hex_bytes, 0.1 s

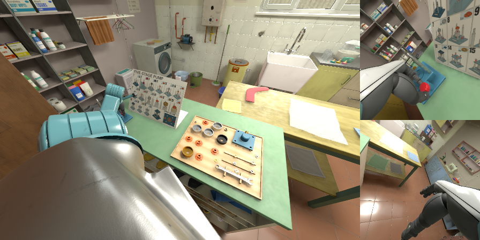R 536 316 -241, 0 100 0, 92 0 39, 96, tips 15 -12 123, 21 106 124, 4 106 125. L -357 488 557, 0 100 0, 72 -1 -69, 11, tips 15 -28 124, 15 -63 125, 7 -45 63. Base. Head 53 45. Camera 1458, 0 70 71, 100 0 0

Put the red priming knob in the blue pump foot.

8008008008008008000008008008008008008008008008007F47B682A800800800FFF800800800800800800800800800800800800800800
